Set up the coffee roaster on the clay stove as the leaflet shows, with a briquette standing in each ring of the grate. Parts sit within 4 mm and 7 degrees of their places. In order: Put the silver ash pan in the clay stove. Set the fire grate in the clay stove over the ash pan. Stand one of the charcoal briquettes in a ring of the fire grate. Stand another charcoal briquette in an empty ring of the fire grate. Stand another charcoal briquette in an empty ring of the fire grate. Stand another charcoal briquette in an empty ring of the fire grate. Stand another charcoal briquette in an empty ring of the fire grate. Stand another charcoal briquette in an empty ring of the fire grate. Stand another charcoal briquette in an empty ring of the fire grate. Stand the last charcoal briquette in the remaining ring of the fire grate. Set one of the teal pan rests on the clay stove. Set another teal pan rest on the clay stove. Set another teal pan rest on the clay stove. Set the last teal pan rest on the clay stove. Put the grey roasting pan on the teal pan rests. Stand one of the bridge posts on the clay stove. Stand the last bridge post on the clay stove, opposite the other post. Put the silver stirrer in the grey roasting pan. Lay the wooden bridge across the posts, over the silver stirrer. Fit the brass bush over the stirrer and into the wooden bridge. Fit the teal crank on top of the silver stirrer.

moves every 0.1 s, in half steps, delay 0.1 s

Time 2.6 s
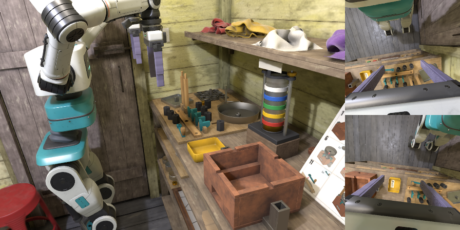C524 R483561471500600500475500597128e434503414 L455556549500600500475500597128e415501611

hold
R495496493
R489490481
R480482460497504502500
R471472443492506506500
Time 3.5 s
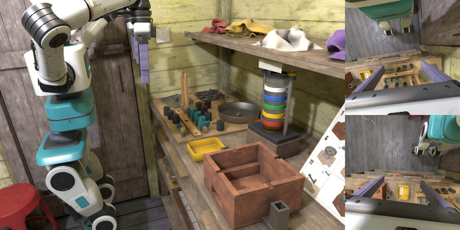C524 R471553449494599491487508599128e422505405 L456556549500600500475500597128e415501611

R436514420501524497500e413530448
R438532434505522494500e423566436
R444546453509520492500e446592438
R455552477508514494500e461586454
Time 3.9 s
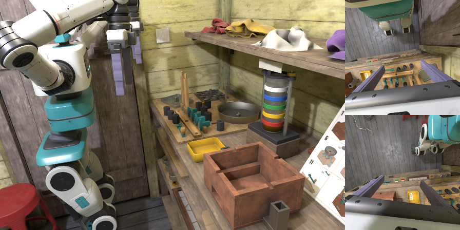C524 R457559435498600497504503600128e406519391 L455556549500600500475500597128e415501611

R463552492505510497500e464562472
R472544502503508498500e462526487
R480534506e462498497
R487520506e477490501
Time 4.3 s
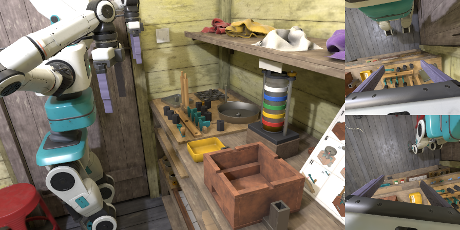C524 R452567434501600500510500600128e400527388 L455556549500600500475500597128e415501611

hold
hold
hold
hold
B501500497
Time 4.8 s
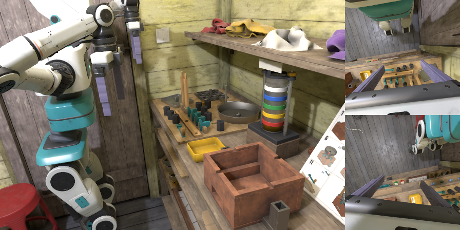C524 R451569435500600500510500600128e397526388 L455556549500600500475500597128e415501611

B502500491
B503500484
B505500478
R499500498 B506500472
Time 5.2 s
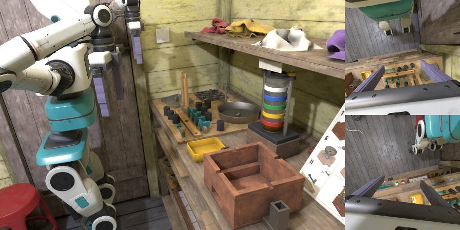C524 R449569432500600500513500599128e393526387 L457556546500600500479500598128e420501609

L502500499 B507500465
B509500459
B510499453
B511499447
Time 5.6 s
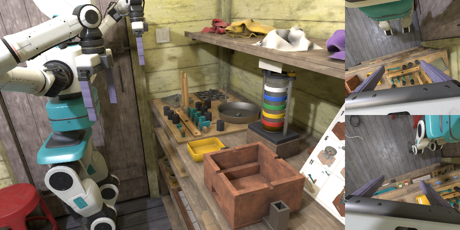C524 R442569424500600500524500597128e380526386 L464556537500600500490500599128e435501603

R499502498 B512499442
L499500498 B514500438
B515499434
B515499430
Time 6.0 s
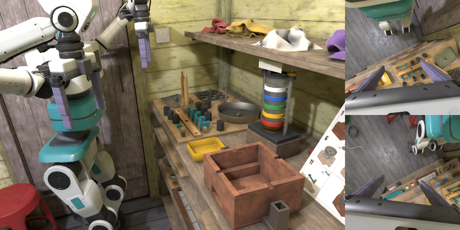C524 R430569413500600500541500591128e361526387 L471556520500600500508500600128e455501590

B515499426
B516499423
L500500500 B517499420
B518499418
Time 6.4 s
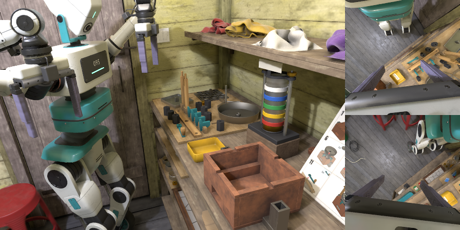C524 R414569404500600500558500581128e344526391 L475556500500600500527500596128e472501574

R499500498 B518498417
B518498417
B518499416
B518499416
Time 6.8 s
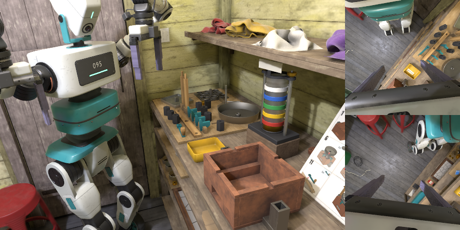C524 R392569397500600500577500564128e321526401 L476556475500600500550500586128e490501547

B518499417
B517498418
B517498420
B517499422
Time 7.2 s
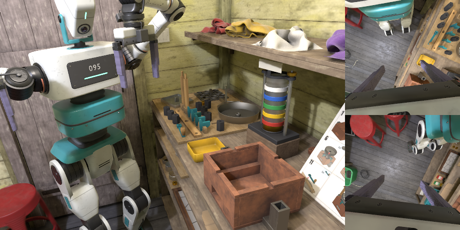C524 R369569396500600500591500542128e301526418 L470556450500600500571500571128e502501516

B516499425
B515499428
B514499432
R500500500 B513499437
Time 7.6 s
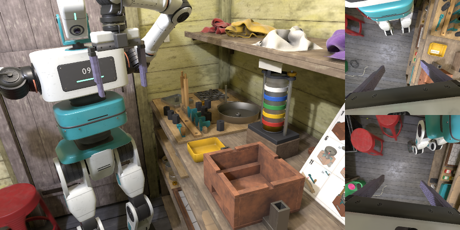C524 R348569400500600500598500521128e287526437 L459556429500600500585500553128e505501487

B513499442
B512500446
B510500451
L501500502 B509500457
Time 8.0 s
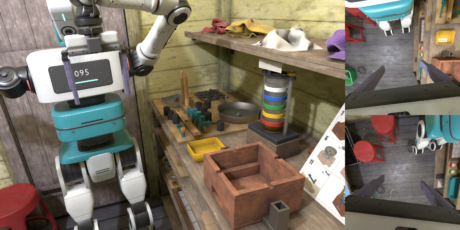C524 R333569406500600500600500503128e280526454 L447556415500600500593500536128e503501463

B508500464
B507500470
R502500499 B505499476
B503499482
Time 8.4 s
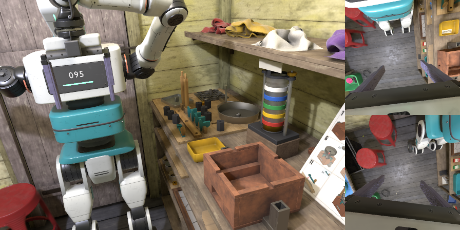C524 R323569412500600500600500490128e276526466 L437556407500600500597500525128e499501447

L501500502 B502500489
R502500499 B502501496
B508500499
B520500499
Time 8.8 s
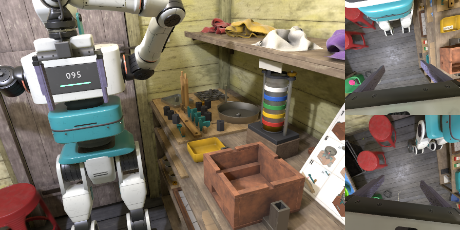C524 R321569413500600500599500487128e276526467 L435556405500600500598500522128e499501443

B534500497
B546500496
B555500496
L501500497 B560500496
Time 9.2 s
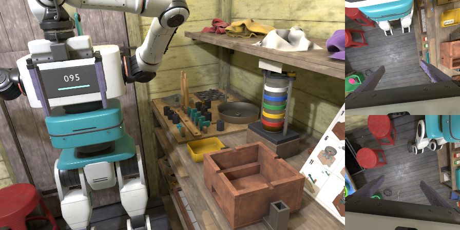C524 R324569398500600500599500486128e280526450 L438556389500600500598500521128e502501424

B561500496
B557499496
B551499496
B541500497
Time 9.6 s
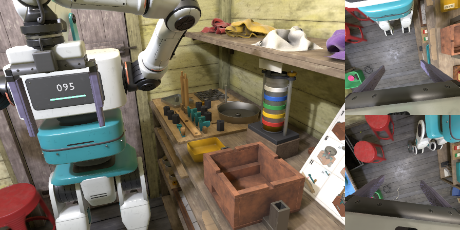C524 R328569374500600500599500485128e284526427 L442556363500600500598500520128e506501398

B528500498
B514500499
B503500502
B499500509
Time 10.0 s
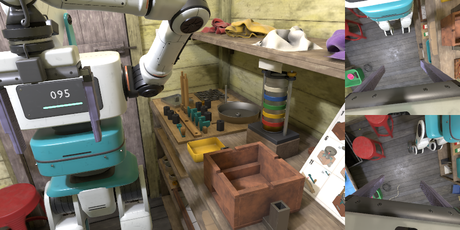C524 R330569363500600500599500485128e286526419 L444556352500600500598500519128e508501390

B499500518
B500500528
B500500537
L501500502 B501500545
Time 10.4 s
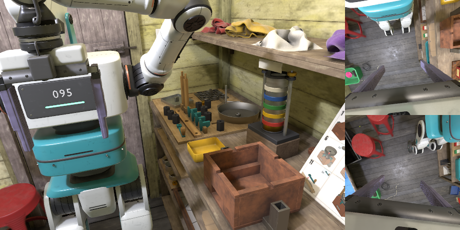C524 R335569359500600500600500491128e288526410 L449556355500600500597500526128e512501398

B501500552
R502500499 B500500559
R502500499 B500500565
L501500502 B500500570
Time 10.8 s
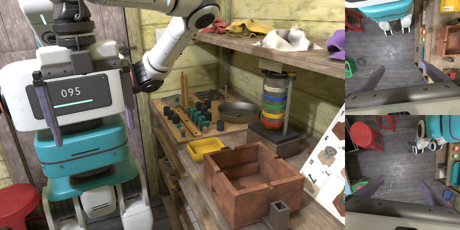C524 R348569348500600500600500505128e293526394 L461556361500600500592500539128e517501410

R502500499 B500500574
B500500578
B500500580
B500500581
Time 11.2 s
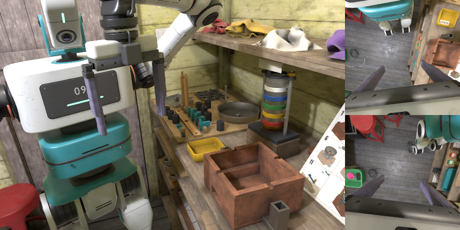C524 R374569334500600500595500530128e312526361 L481556375500600500579500561128e522501440

B500500580
B500500579
B500500578
B500500575
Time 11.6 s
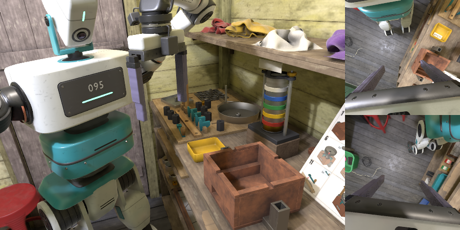C524 R398569327500600500587500550128e329526343 L493556390500600500564500576128e520501459

B500500570
B500500564
B500500559
B500500552
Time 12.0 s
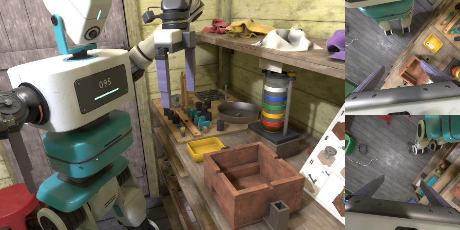C524 R426569326500600500572500569128e357526324 L504556410500600500545500590128e512501486

B500500544
B500500536
R497500499 B500500528
B500500519
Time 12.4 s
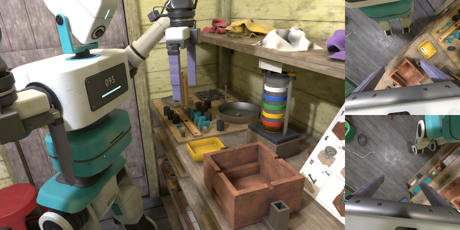C524 R439569328500600500564500577128e369526319 L507556420500600500534500594128e508501495

L499500498 B500500509
R499500498
hold
hold
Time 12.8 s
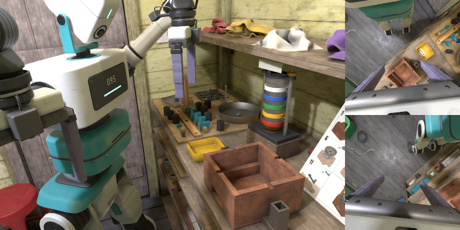C524 R443569329500600500561500579128e373526317 L507556424500600500530500595128e506501498

hold
hold
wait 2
L497506514500502500460
L494514531501504502460
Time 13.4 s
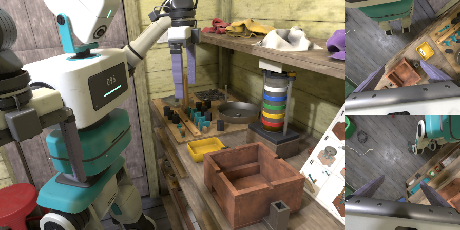C524 R443569329500600500561500579128e373526317 L507556424500600500531500595128e506501499

L494526552501506502460
L499538569501508502500
L500550582503508501500
L503556590503508501460e500534585
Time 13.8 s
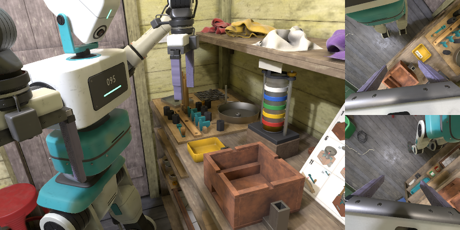C524 R443569329500600500561500579128e373526317 L507563436499600500535500594100e508504508

L503558593502508503460e495538588
L505556593502508503477
L505556593503508501500
L504556594503506501500
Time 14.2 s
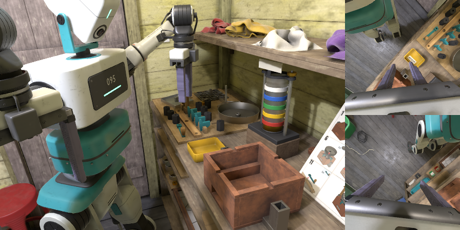C524 R443569329500600500561500579128e373526317 L508577459499600502542499591048e506516532

L502554595503506501500
L500552597503508501500
L499550598501508502500
L497546599501508502500
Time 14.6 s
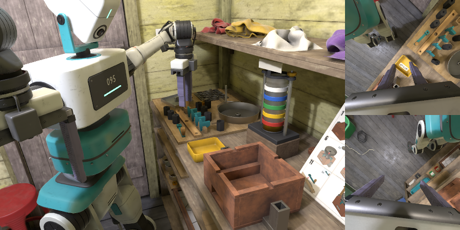C524 R443569329500600500561500579128e373526317 L508589480498600502547499588048e497531552

L495544600504506502500
L495542600504506502500
L492538602503508501500
L489536604503508501500
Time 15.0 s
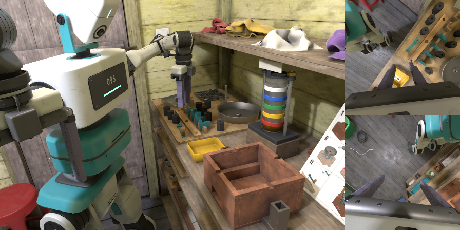C524 R443569329500600500561500579128e373526317 L507597499497600503551499586048e484543564

L487532606503508501500e399572533
L486528604501508502500e398566524
L484524605501508502500e400548513
L481520607504508502500e399522508
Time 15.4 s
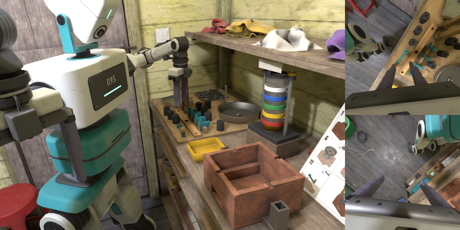C524 R443569329500600500561500579128e373527317 L503605524496600503557500582048e455561573

L480514608504508502500e403500503
L477510608504508502500e405480499
L477508608504510502500e410466496
L477504608503510501500e421454491
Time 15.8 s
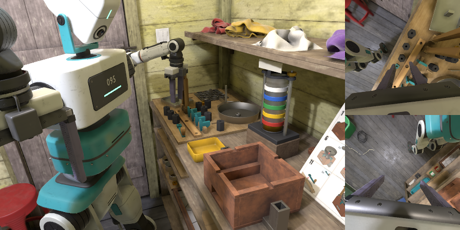C524 R443569329500600500561500579128e373527317 L498607548494600505562500578048e434558572

L474502607503510501500e432446489
L474500607504510502500e447438486
L477500608504512502500e462446487
L480500608504514502500
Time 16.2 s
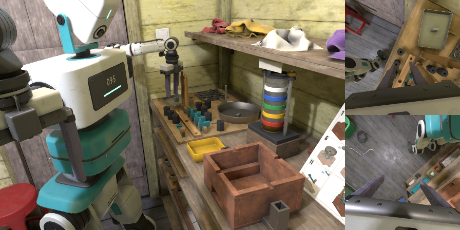C524 R443569329500600500561500579128e373527317 L492608571493600506568500573048e422546569

L482504609505514504500
L488508610505514504500
L497516609507516503500
L507524606508516504500e531508510
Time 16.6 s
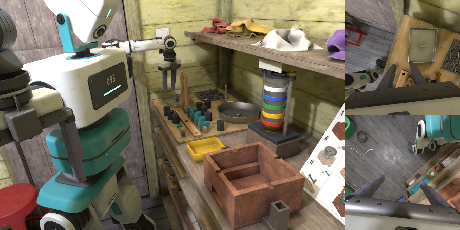C524 R443569329500600500561500579128e373526317 L489609595491599510576500565048e422543569

L517536600508516504500
L529546592507516503500
L532550575507514503500
L533548555505510504500
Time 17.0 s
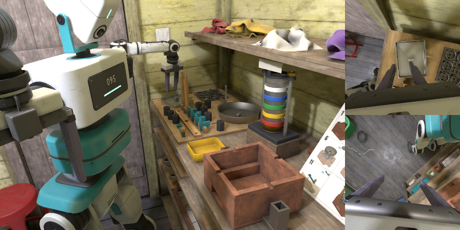C524 R443569329500600500561500579128e373527317 L493617614489598514582500558048e430545572

L528540534504506502500
L520528518504504499500
L513518508
L507510503502502499500
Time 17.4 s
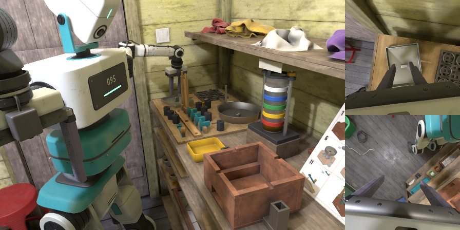C524 R443569329500600500561500579128e373527317 L497624621488598517584500554048e439547573

hold
hold
hold
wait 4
L503516498
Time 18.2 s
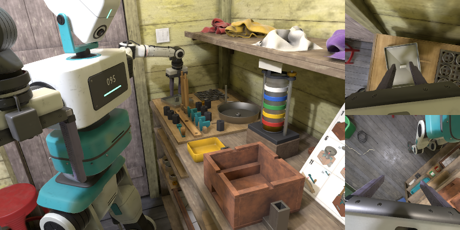C524 R443569329500600500561500579128e373527317 L498625621489598518584500554048e440547573

L505530497
L504538499
L502536499
L502528499
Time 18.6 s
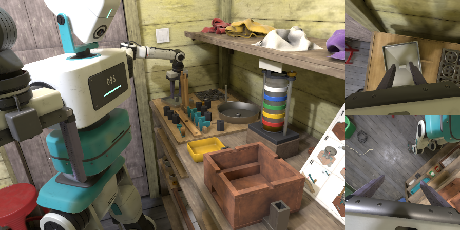C524 R443569329500600500561500579128e373527317 L498631620489598518584500554048e441548573

L500518500
L498512501
L500506500
L500502500
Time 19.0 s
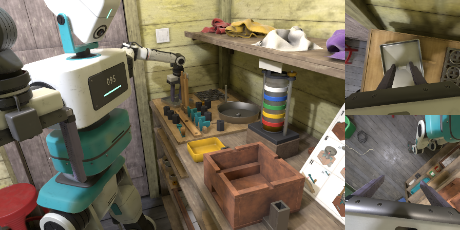C524 R443569329500600500561500579128e373527317 L498636620489598518584500554048e443549573

L500500500498500501500
L500500500498500501469
hold
hold
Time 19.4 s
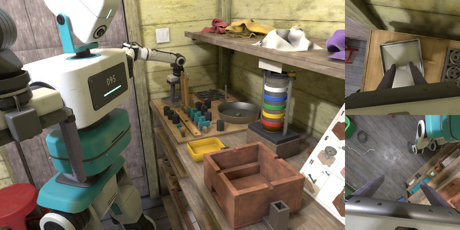C524 R443569329500600500561500579128e373527317 L498636620489598517584501554048e443549573

L500500500
hold
hold
hold
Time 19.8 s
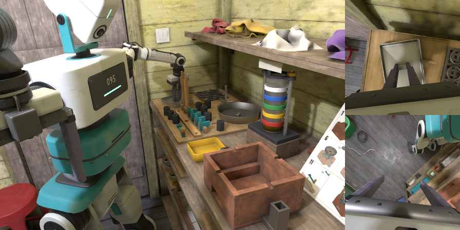C524 R443569329500600500561500579128e373527317 L498636620489598517584501554027e443549573

hold
L500486500
L497472499500498500500e487502499
L487458492500494500500
L474448479501490502500
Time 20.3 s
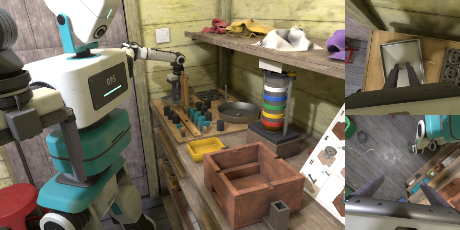C524 R443569329500600500561500579128e373527317 L498632620488598517584500555027e440548573

L452446462499484503500
L434450446499476506500
L423458434497472507500
L425464425497470507500e437486482
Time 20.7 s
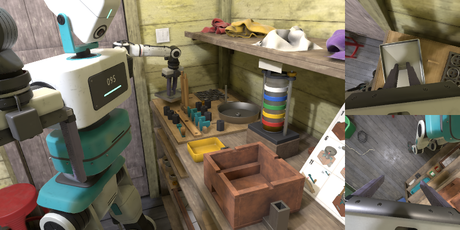C524 R443569329500600500561500579128e373527317 L489622613485598516577502564027e431545572

L431468416498470508500e440488480
L442472404498470508500e450488481
L462476395497472507500e465490485
L482482391499476506500e484488491
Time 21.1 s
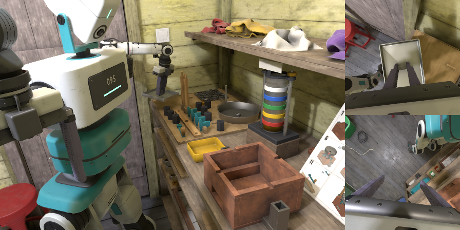C524 R443569329500600500561500579128e373527317 L473614592476596511559505581027e416542567

L505486390501480504500e512468499
L522488390499482503500
L535490391499484503500
L542490394498488501500e560482517
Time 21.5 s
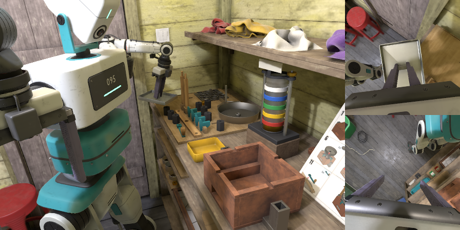C524 R443569329500600500561500579128e373527317 L475611569472596509546505589027e420537568

L548492397498488501500e571482519
L551492397500488500500e587506521
L554492398500490500500
L554492398499490498500
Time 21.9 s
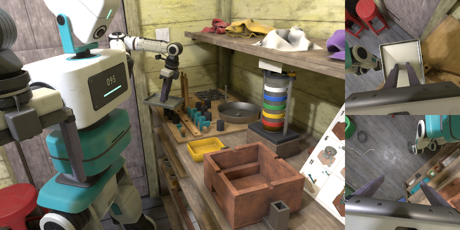C524 R443569329500600500561500579128e373527317 L483610550471595508539504592027e433536571

L552492399499490498500
L553490401499490498500
L553490401499490498500
L553492401501488497500
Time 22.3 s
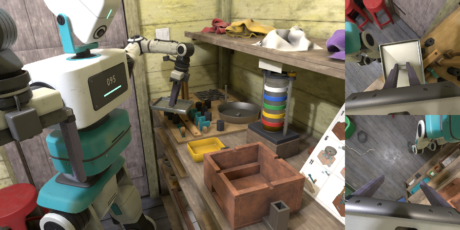C524 R443569329500600500561500579128e373527317 L497607525472596506531504595027e463545572

L553492401501488497500
L552490402501488497500
L552490402501488497500e608534441
L551490400501488497500e601520431
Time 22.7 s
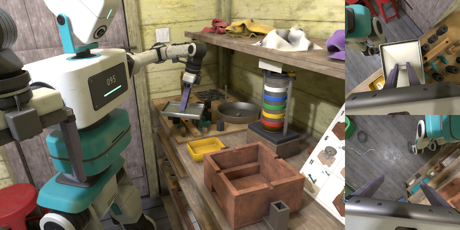C524 R443569329500600500561500579128e373527317 L508606504473596504523502597027e489555561

L551490400501488497500
L548492400499488498500e581504423
L548492400499488498500e570480425
Re498494504 L548490400501488497500e562468424
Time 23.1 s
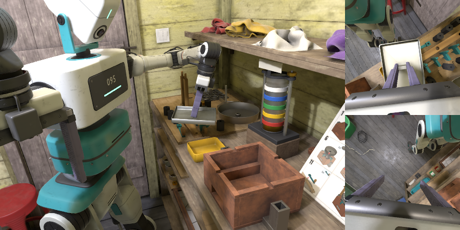C524 R443569329500600500561500579128e373527317 L519604482473596503514501599027e507555544

L547490398499486496500e557464420
L547492398499486496500e548472414
L545492399499486496500e541484414
L544494397499486496500e536492408
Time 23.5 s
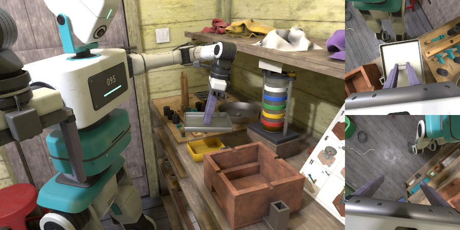C524 R443569329500600500561500579128e373526317 L528602463475597502505500600027e516550530

L544494397499484496500e530492405
L543494396498484497500e523488402
L542496394498484497500
L540496395499484496500
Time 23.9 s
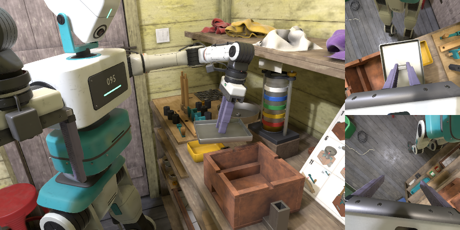C524 R443569329500600500561500579128e373526317 L538601437477597499492499600027e524548503

L540500395499484496500
L538502396498484497500
L533506407498486497500
L529510422498488497500
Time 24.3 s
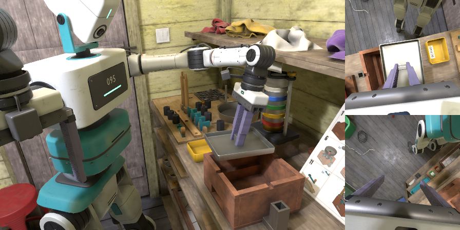C524 R443569329500600500561500579128e373526317 L545601417478598497481499598027e523546484

L521514445498490497500
L514516467499494498500
L509514484499496498500
L504510495
